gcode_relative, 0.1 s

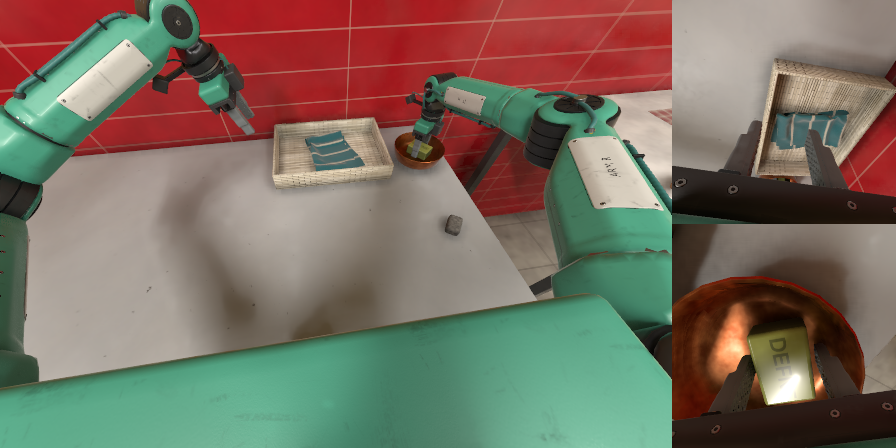R 780 -413 23, 0 0 -100, 65 -76 0, 61. L 670 118 242, 15 -30 -94, 99 3 15, 45. Base. Head -9 54. Camera 128 -11 551, 57 -9 -82, -15 -99 0

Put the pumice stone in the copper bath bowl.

T1 G91 G1 X-0.2 Y-0.2 Z1.9
